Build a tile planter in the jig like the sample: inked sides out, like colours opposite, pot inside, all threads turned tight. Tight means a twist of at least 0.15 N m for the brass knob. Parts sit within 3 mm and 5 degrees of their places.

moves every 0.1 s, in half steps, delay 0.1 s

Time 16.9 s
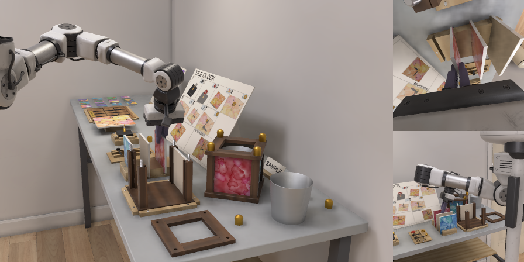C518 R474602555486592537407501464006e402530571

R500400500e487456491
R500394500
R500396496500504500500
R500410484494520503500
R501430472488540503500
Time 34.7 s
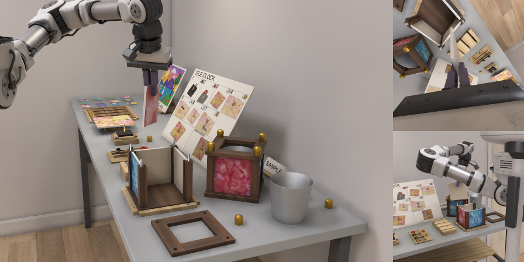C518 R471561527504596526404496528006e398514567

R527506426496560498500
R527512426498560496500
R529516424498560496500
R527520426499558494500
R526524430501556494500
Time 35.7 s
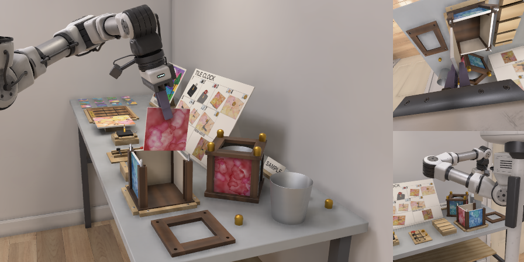C518 R484568495527596510464500593006e419524563

R500498500
R500502500
R498516500500500498500
R498530502
R498532502500500498500
R500526502
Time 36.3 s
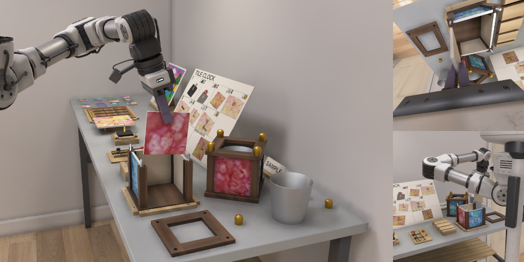C518 R484572495528595510465501594006e418526564

R502522502
R504522502
R502522500500500498500
R498522498502500496500
R494528497503500492500
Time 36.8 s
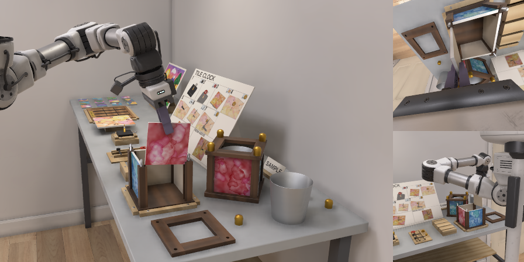C518 R484578495528595510465501594006e419529565

R490538497505500489500
R490558497505500489500e501530506
R492576497503500490500e503538506
R496582498e506542503
R498574498e508538501
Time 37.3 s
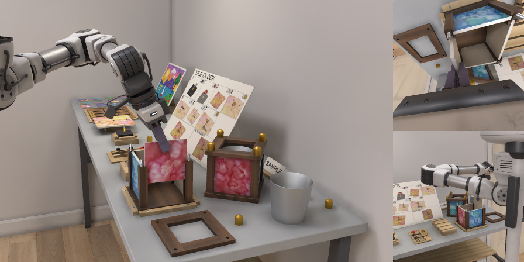C518 R482591494537592513464501593006e418534566

R498554498e506524499
R498532498e504516500
R498512500e502504498
hold
hold
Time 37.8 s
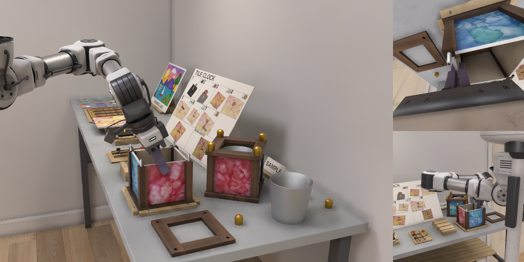C518 R482604494537592513464501593006e420540566

hold
hold
hold
R500498500500500500516
hold
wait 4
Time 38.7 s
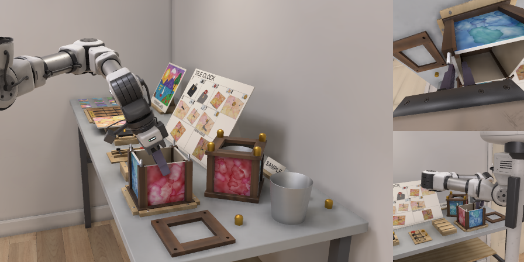C518 R482604494537592514464501593022e420540566

hold
hold
R500470500
R500438500500498500500
R500414498496490498500
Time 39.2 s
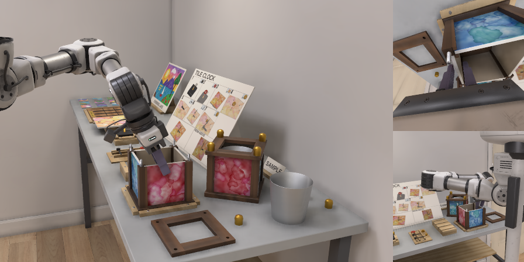C518 R482602494538592513465501593022e419539566

R502410498490478497508e492468499
R503430496481462496500e498490500
R505458493475448495500e504498498
R505478491473442495500e506506499
R503484492473442495500
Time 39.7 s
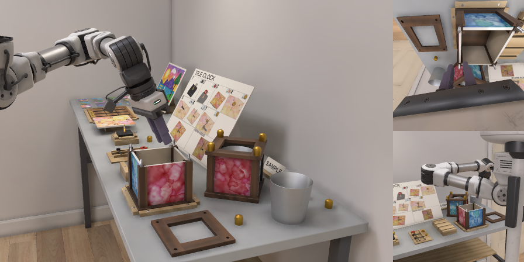C518 R483583493537592512442513581023e418533566

R505488493473440495500
R507492493473440495500
R511494493473440495500
R513494492473440497500
R517496492473440497500
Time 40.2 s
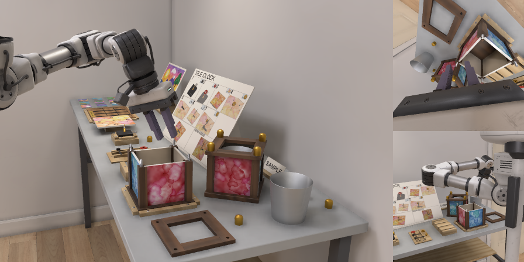C518 R484580491536593508411531534030e420534565

R519496492475440497500e517514494
R521496493475440497500
R523498493475440497500
R525498493475440497500
R525498491478440499500
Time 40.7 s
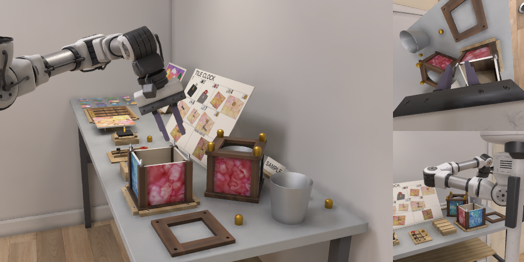C518 R489579489534594505410535475030e424537563

R527498493478440499500
R530498494478438499500
R530500494478438499500e521514489
R529500492478440499500
R531500492478440499500
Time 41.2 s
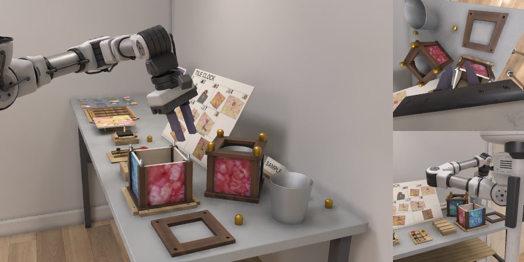C518 R497578488533594504439525425030e430539560

R531500492478438499500
R533502492478438499500
R534502494480438498500
R536504494480440500500
R537506494480440500500
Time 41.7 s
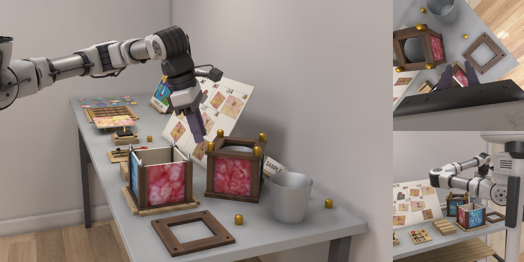C518 R505579486532595503489507401030e436541556

R539508491480438500500e526514479
R539510493480438502500e527516477
R539512493482438502500e531516472
R541512493482438502500
R543516493482438504500
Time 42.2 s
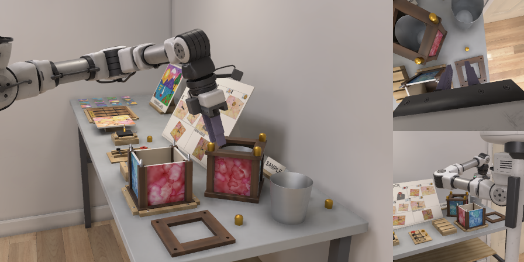C518 R515581484528596503544490411030e443544550

R546518495484438504500
R545520493486438504500
R545520493486438504500
R548522494487436506500
R550524494487436506500
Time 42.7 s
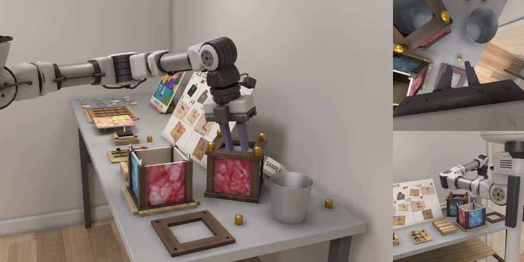C518 R527586482522597503585482450030e451547542

R552526494489436505500
R554528494489438505500
R554530494491438505500
R552530496493440505500
R544526495495450505500
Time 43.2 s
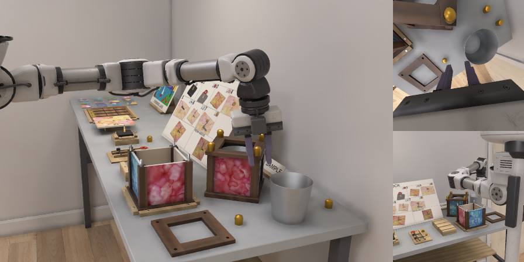C518 R541593481514599503599486507030e459550530

R534520496497462504500
R518510498498480502500
hold
R500500500
R500500500
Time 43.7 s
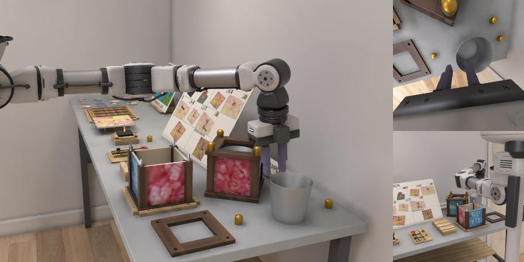C518 R548597480510599504593490535030e463551521

R502504500
R502524500
R502546500
R502552500
R500546500500500500493
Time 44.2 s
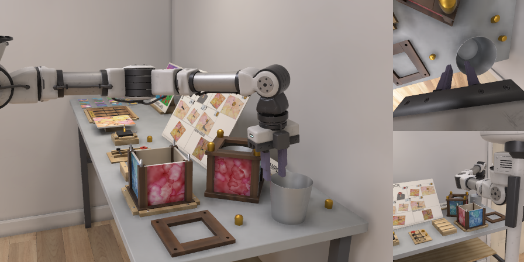C518 R548602480510599504593489535030e463553521

R500528498
R500512500
hold
R500500500
R500500500500500500493
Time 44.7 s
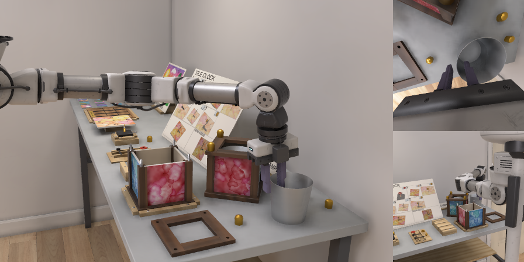C518 R548609480510599504593489535023e463556521

hold
R500500500500500500494
hold
R500500498500500500497
hold
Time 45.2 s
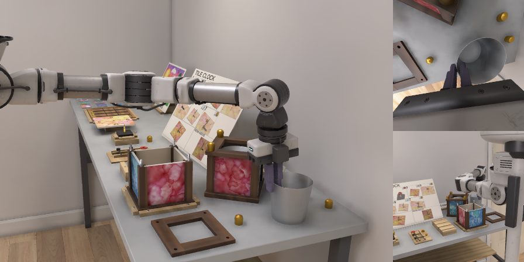C518 R548609480510599504593489535010e463556521

R500500500500500500497
R500494500
R500470500
R500442500500500500504
R496416502e500464502
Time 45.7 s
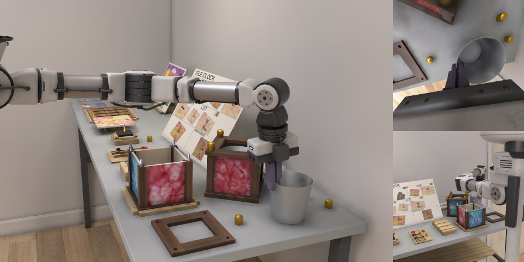C518 R548607480510599504593490535004e463555520

R493400505500502500500e500458502
R481394508500506500500
R471394512500508500500
R463398514500508500500
R461400515500510500500e479442529
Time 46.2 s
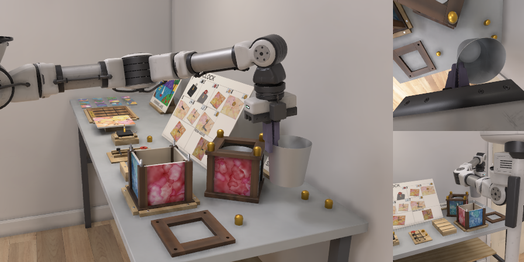C518 R544582481510599503594489532004e462544523

R462402517500512502500e471418528
R460402519500512502500e472414521
R454404520500512500500e465420526
R446410523500514500500e459430531
R437418528500516502500e454444538
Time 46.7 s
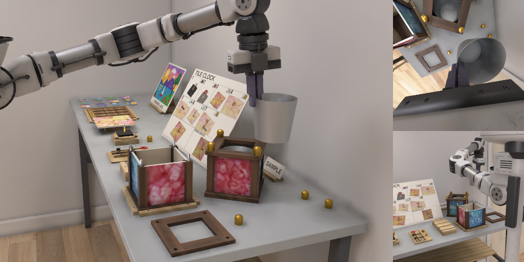C518 R534556486510599502597490522004e455525530

R427428531500520502500e453464544
R417444534500522500500
R410460537500524500500
R404480540500526502500
R402498542500528502500e426502569
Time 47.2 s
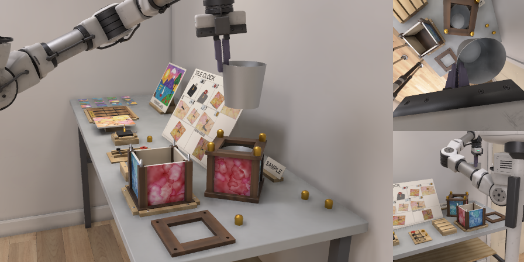C518 R514538494511599501599489504004e441515543

R404518542498526502500e416504570
R406534539498526500500
R410548537498524500500e413522563
R416560536500524500500e410522555
R421570534500522502500e417536550
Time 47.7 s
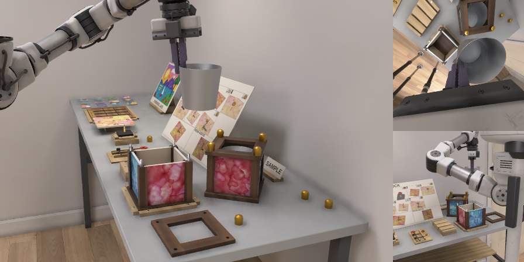C518 R489544504511599498597489480004e420518561

R427574529498520500500e418534542
R435578528498518500500e417526534
R439576525500516500500e425534529
R452566518500512500500e443542525
R467550512500510500500
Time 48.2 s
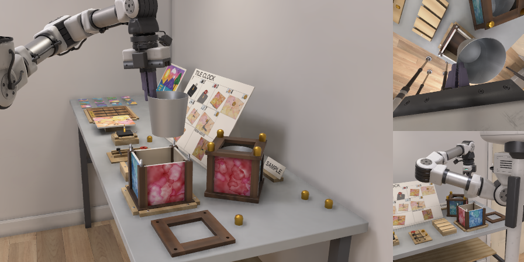C518 R470563512510599496592489463004e398526571

R483526508
R494508503
hold
hold
R502524500498500498500
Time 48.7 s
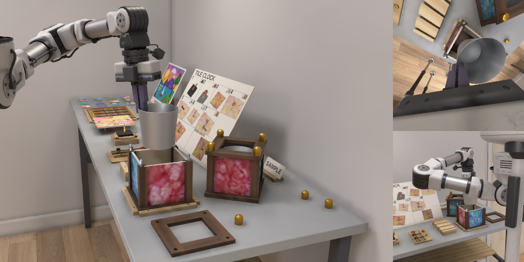C518 R466570513510599496591490459004e393531573

R502552500
R502576500498500498500
R500584500
R498590498500500498500
R500590500e497548504
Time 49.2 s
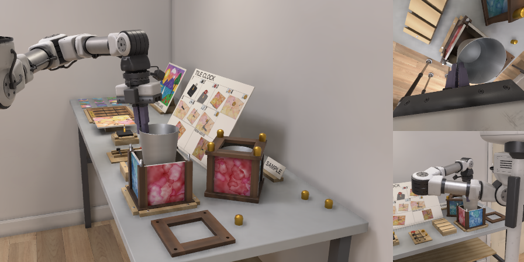C518 R466587513511599495591488459004e392538575

R500578500e497548504
R500562500
R498542498
R498526498
R500512500
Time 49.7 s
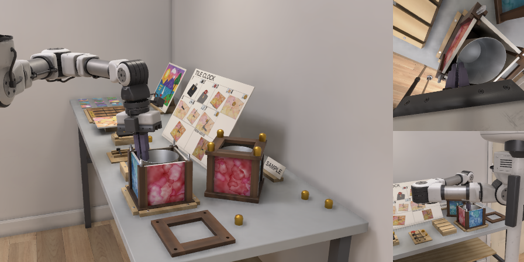C518 R466604513511599495591488459004e391548575

hold
hold
hold
R500498500500500500510
R500498500500500500509
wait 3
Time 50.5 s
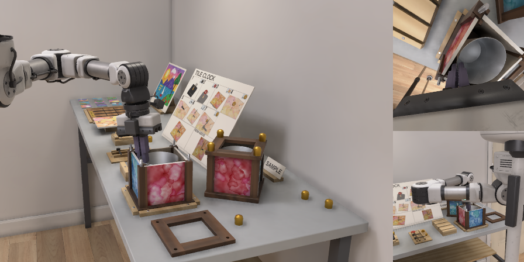C518 R466605513511599495591488459009e391549575

hold
hold
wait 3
R498472500
R498440502
R498412500500502500500
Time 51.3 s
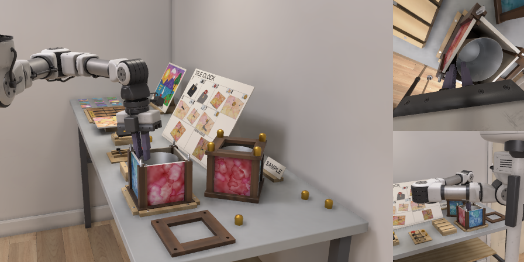C518 R466601513511599495591488459013e391548575

R501400494502504498537
R511398476505512495500
R525406459511522491500
R539426439515534488500
R547446424518542486500e592454465
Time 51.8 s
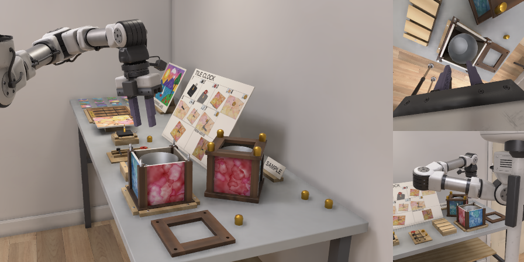C518 R469576507516599499584486448044e396533573

R554472415522546483500e601462456
R556496411524546483500
R553528417524544485500
R548554426523538487500
R537578441519530492500
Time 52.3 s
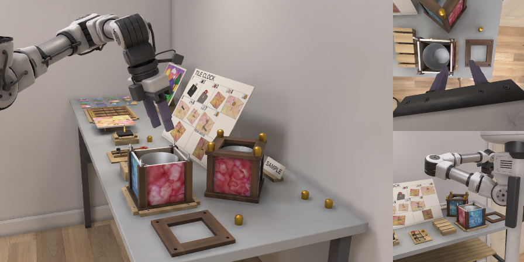C518 R483574485530595510555491417050e422523561

R529592452515524494500
R520602467511518495500
R513606476507512495500
R507608487504506498500
R502604496
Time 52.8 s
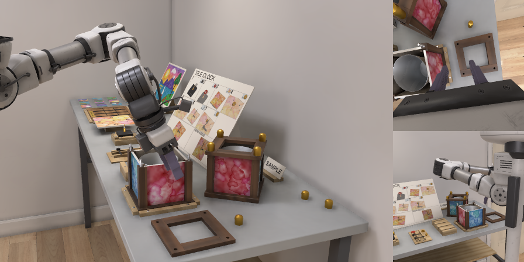C518 R489599475537592516540500408050e439528551

R500586500
R498562500
R498532500
hold
hold
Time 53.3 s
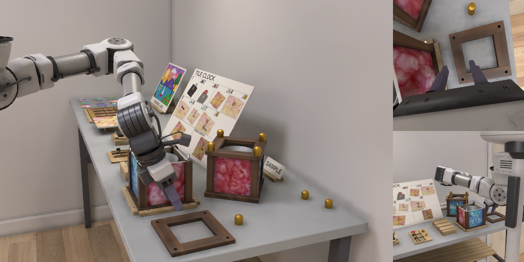C518 R490616475537591516540500408050e443539549

hold
R510518503
R519538504
R521544506
R517540506
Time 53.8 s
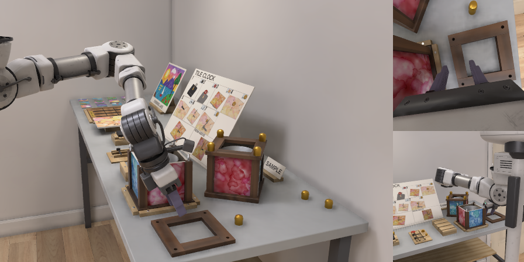C518 R492621476537592516540500408050e444541549

R515530504
R508522503500500500460
R504510502500500498460
R502504500500502500460
hold
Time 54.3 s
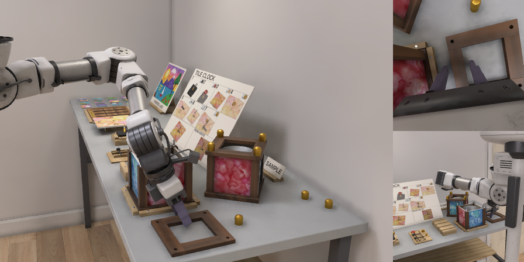C518 R495627477538591516540500408048e445545549

R500500500500500500460
hold
R500500500
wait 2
R500470500
R500436500
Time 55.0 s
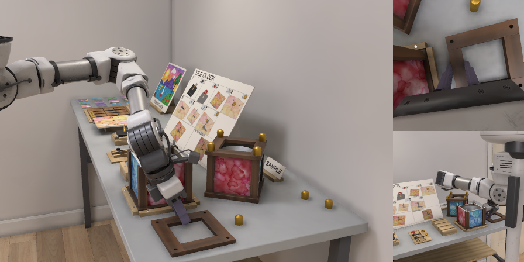C518 R495627477537591516539500408029e445545549

R498406504
R495392511
R494386515
R492386521
R491388523
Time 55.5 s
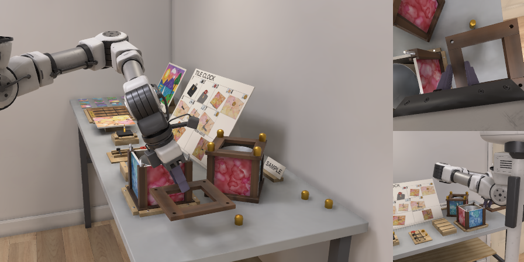C518 R494604478538591516539500408029e439532552

R489388524
R489388525
R487390530500502500500
R484394538
R480402549
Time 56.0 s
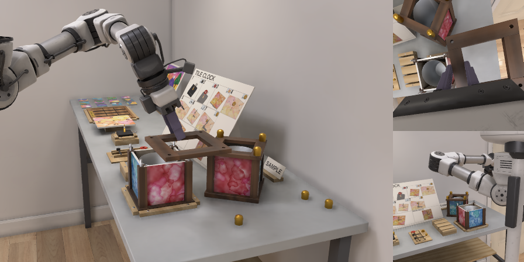C518 R490574485538591515539499408029e427518557

R470422566
R461448581500502500500
R458494588
R460538587500502500500e413558549
R465572577500502500500
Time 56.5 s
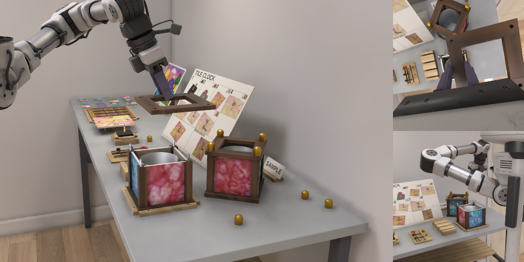C518 R482557503538591515537499407029e406517566

R469588564500502500500
R474596551
R479596543500502500500
R484582534
R487560524
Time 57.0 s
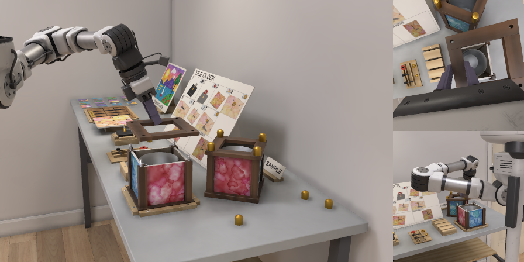C518 R474580520538591514536500407029e388534575

R493532511
hold
R500500500
hold
hold
hold
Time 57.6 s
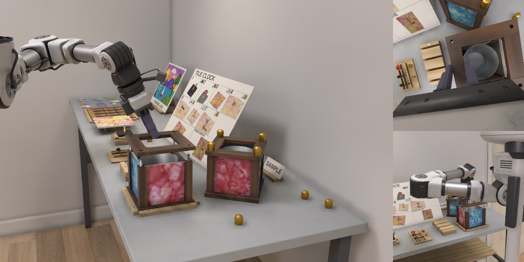C518 R473588523538591514535500406029e384539575

R500510500498502500500
R500518500
R500520502
R502514500
R500512500
R500514500
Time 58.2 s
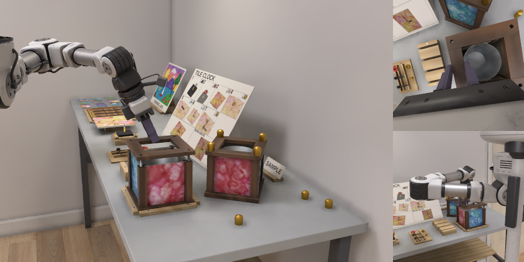C518 R473592523538591513535499406029e383541576

hold
hold
hold
R500508500
R500516500
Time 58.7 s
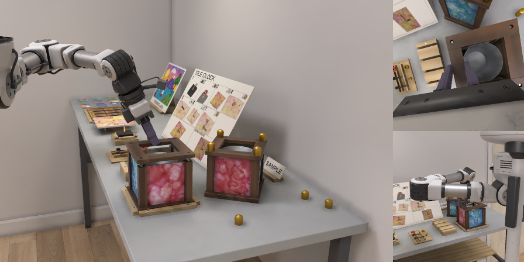C518 R473594523538591513534499406029e383542576

R500516498
R500510500500500502513
R500502500
hold
hold
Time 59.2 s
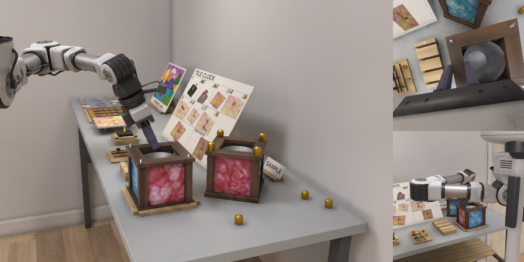C518 R473596523538592514534500406030e384543576

hold
hold
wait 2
R500468500
R499440508500500500496
R495440539502496502500
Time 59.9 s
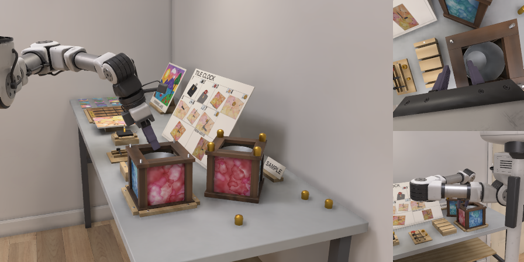C518 R473594523537592513534500406042e384542576

R491460576502494504500
R490486602505492505500
R487506612507490505500
R485518615507490505500
R485522615505490505500
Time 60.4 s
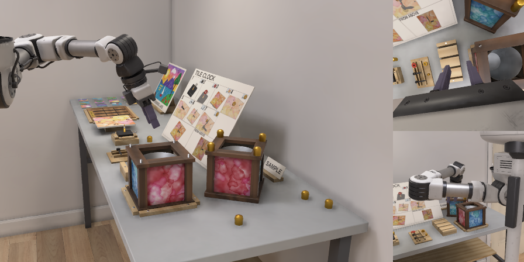C518 R470586543533592518540504408038e371538575

R485526615501490508500e463518496
R485530613499490508500e471524497
R485534609497492508500
R485536609495492509500
R485538607493492509500
